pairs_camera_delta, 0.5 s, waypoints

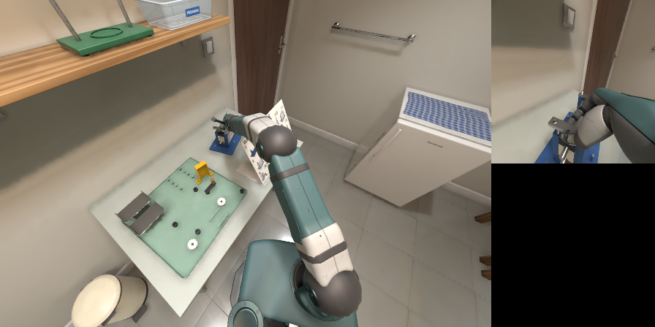R -145 -204 934, -56 34 75, 24 -81 54, 6, tips 15 32 125, 16 60 126, 7 45 62. Base. Camera 803, 0 -60 -80

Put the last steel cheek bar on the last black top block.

position x=+5 y=-3 z=+3 rotation rx=+0.2 ry=+0.4 rz=+0.3 grip=-6 thumb thumb_x=+1 thumb_y=+11 thumb_z=-3 index index_x=+2 index_y=-12 index_z=-4 middle middle_x=+0 middle_y=+0 middle_z=+0 | base forward=+0 left=+0 turn_left=+0.0
